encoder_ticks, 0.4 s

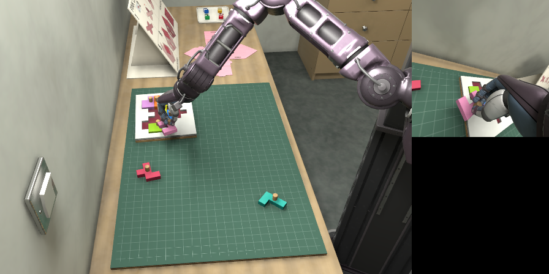R joints 30 125 -82 101 67 -43 109, 132 -662 86, 1 0 -100, -21 -98 -1, 6, tips 13 30 104, 20 47 106, 5 50 105, -8 34 52, -18 33 47. Torso joints 618. Base. Camera 859 -207 788, -67 -32 -67, -42 91 -1
2394,3466,1112,3193,2808,1564,3283,6,13,30,104,20,47,106,5,50,105,-8,34,52,-18,33,47,618,0,0,2048

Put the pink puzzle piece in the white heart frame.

2407,3383,1042,2902,3034,1542,3146,0,13,35,103,19,47,105,5,48,105,-9,34,52,-17,33,46,618,0,0,2048
